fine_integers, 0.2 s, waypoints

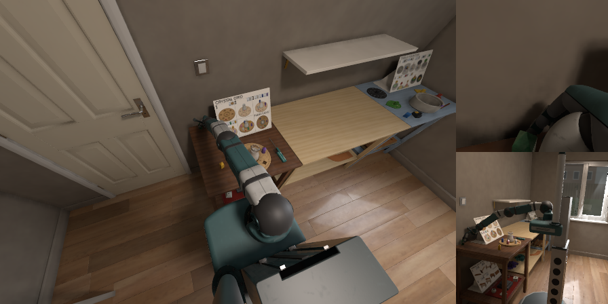R 870 83 797, 31 48 -82, 83 -56 -1, 12, tips 16 28 124, 15 65 126, 6 43 74. Base. Head -19 56. Camera 7 150 1661, 53 -18 -83, -32 -95 0
86980,8317,79713,-24312,-12933,-7545,1154,1560,2763,12445,1539,6533,12568,643,4303,7420,0,0,0,-3283,9771

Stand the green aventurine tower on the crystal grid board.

87009,8307,79767,-24302,-12938,-7566,530,1460,3163,12445,1539,5933,12568,639,4312,7441,2,0,-2,-3286,9771
